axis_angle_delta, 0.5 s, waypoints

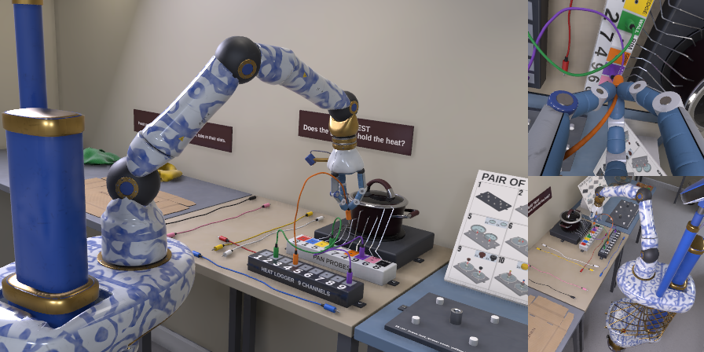R 489 -320 178, 12 -7 -99, 92 -36 14, 2, tips 0 -9 147, 8 5 147, -8 5 147. Base. Camera -822 -814 590, 84 48 -24, 50 -87 4

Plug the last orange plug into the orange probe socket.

position: 1.5 -1.7 -6.8; rotation: -0.07 0.70 0.71 14.9; gripper: 0.0; thumb: 0.0 0.3 -0.1; index: -0.8 -0.5 -0.5; middle: 0.2 -0.1 -0.1
base: 0.0 0.0 0.0
